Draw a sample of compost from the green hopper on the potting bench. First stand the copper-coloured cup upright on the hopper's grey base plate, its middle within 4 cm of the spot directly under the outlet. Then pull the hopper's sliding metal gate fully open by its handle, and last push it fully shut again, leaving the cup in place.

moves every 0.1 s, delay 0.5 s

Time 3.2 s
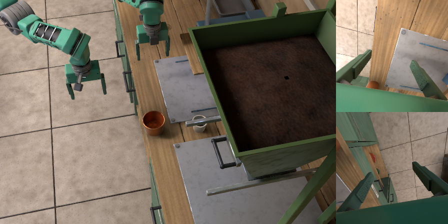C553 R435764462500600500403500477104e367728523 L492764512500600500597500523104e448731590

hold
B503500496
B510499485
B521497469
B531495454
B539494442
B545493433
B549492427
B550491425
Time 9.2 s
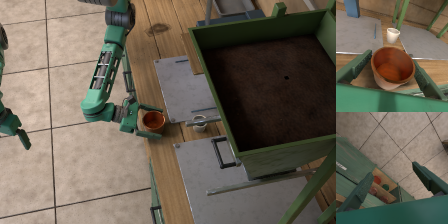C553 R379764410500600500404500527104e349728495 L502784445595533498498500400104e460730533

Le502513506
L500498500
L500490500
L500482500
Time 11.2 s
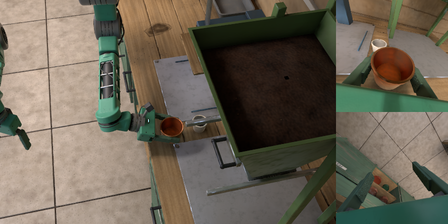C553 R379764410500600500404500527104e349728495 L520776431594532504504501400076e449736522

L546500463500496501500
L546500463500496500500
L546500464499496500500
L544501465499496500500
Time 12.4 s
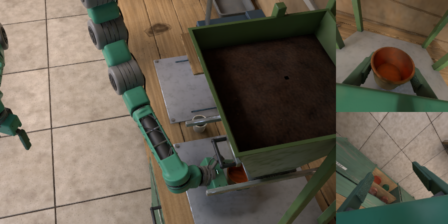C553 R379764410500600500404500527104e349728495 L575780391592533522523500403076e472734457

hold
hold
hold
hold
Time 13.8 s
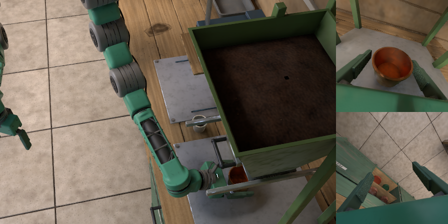C553 R379764410500600500404500527104e349728495 L572781390592533522523500403104e472735456

L463463492465489484460
L468464494464490483461
L472464494464491483500
L477464495463493483500
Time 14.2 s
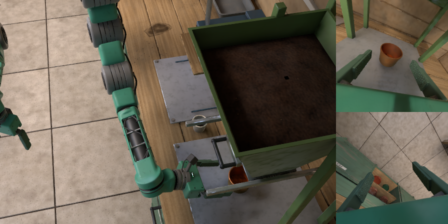C553 R379764410500600500404500527104e349728495 L549768384593529521527480406097e462738460

L483462496463494483500
L494460499464495483500
L506458501465497484484
L520463504470498486500
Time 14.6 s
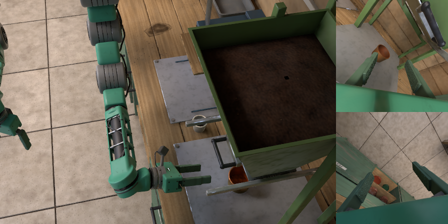C553 R379764410500600500404500527104e349728495 L536755382596518522529437428067e459738460

L530472507478499489500
L535484508487499494500
L533494508495500498500
L529499507
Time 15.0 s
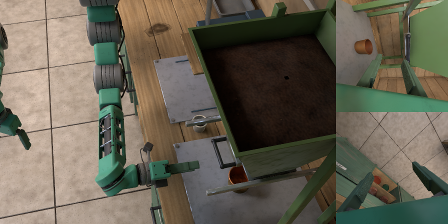C553 R379764410500600500404500527104e349728495 L531739380597507523513405472049e457738459

L525500506500500499466
L516500503
hold
hold
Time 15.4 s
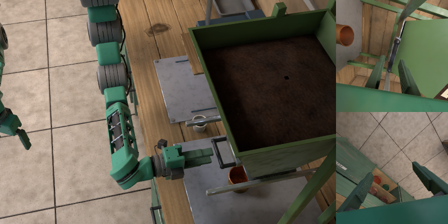C553 R379764410500600500404500527104e349728495 L543729383597500524500400500034e459738460

hold
hold
hold
hold
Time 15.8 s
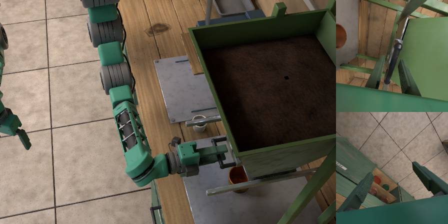C553 R379764410500600500404500527104e349728495 L552729385597499524499400500034e462738460

hold
hold
hold
hold
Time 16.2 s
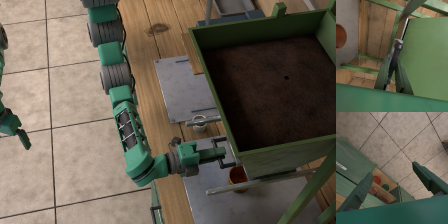C553 R379764410500600500404500527104e349728495 L552729385597500524499400500012e462738460

hold
hold
L489500498e497494501
L478500495
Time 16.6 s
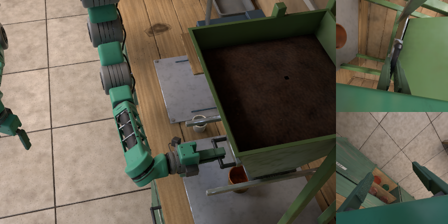C553 R379764410500600500404500527104e349728495 L552729385597500524499400500010e462738460

L463500492
L454500490
L453500490
L457500491
L465500492
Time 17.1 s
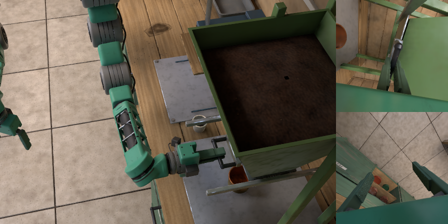C553 R380764410500600500404500527104e349728495 L551729385597500524500400500010e462738460

L472500494
L479500495
L483500496500501500500
hold
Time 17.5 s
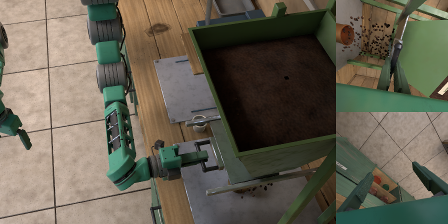C553 R380764410500600500404500527104e349727496 L537729382597500524500400500010e458737459

hold
hold
L504500501
L519500504
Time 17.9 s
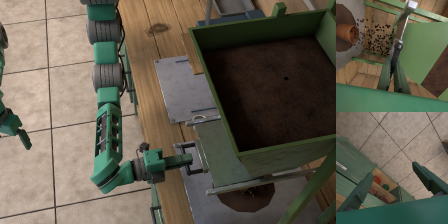C553 R380764410500600500404500527104e349727496 L528729380597499524500400500010e456736458

L537500508
L551500511
L550500510
L541500509
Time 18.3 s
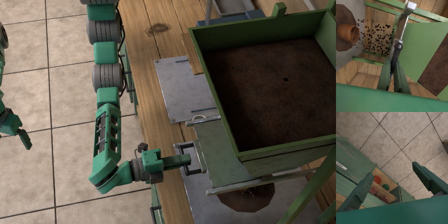C553 R380764410500600500404500527104e349727496 L527729379597499524500400500010e456736458

L532500507
L525500506
L519500504
L516500504
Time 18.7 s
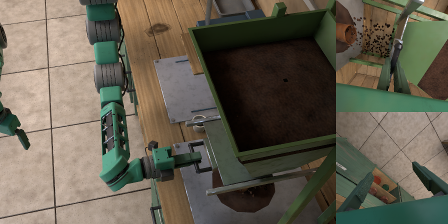C553 R378764410500600500404500527104e349727496 L537729382597500523500400500010e458737459

L514500503
L512500503
L508500502
L505500501500500500530
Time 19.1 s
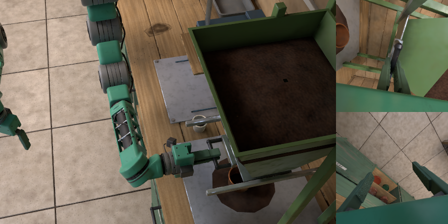C553 R379764410500600500404500527104e349727496 L549729385597500523500400500010e461737460

L504500501
L503500501
hold
hold
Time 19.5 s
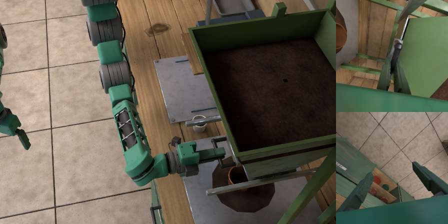C553 R379764410500600500404500527104e349727496 L552729385597500523500400500010e462737460

hold
hold
hold
hold
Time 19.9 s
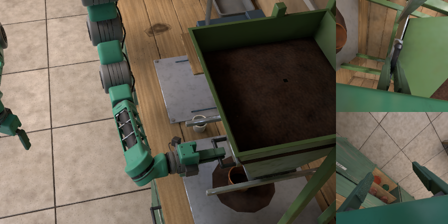C553 R379764410500600500404500527104e349727496 L552729385597500523500400500011e462737461

L484500497500500500540
L468500493500500500540
L455501490500500500540
L453500489500500500540
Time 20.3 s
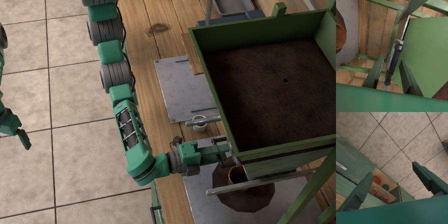C553 R379764410500600500404500527104e349727496 L553729386597500523500400500040e462737461

L458500490500499500540
L469500493500499500540
L483500496500500500540
L494500499500500500540
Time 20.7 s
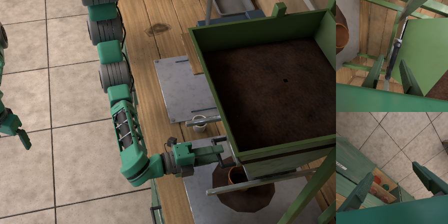C553 R379764410500600500404500527104e349727496 L544729384597500523500400500040e459737460

hold
hold
hold
hold
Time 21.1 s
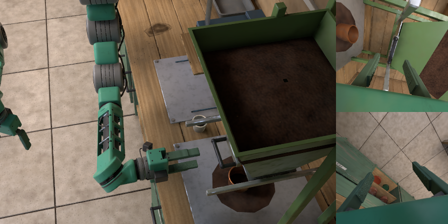C553 R379764410500600500404500527104e349727496 L529729380597500523500400500064e456737459

hold
hold
hold
hold
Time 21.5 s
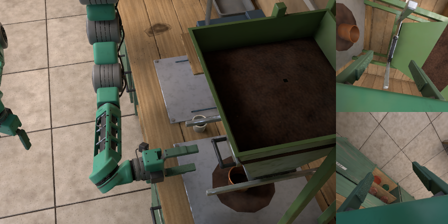C553 R379764410500600500404500527104e349727496 L528729380597500523500400500100e456737458

hold
hold
hold
hold
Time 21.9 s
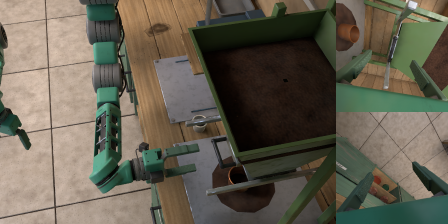C553 R379764410500600500404500527104e349727496 L528729380597500523500400500104e456737458

hold
hold
hold
hold
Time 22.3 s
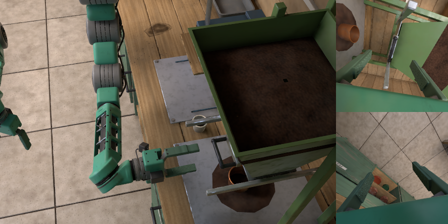C553 R379764410500600500404500527104e349727496 L528729380597500523500400500104e456737458

done
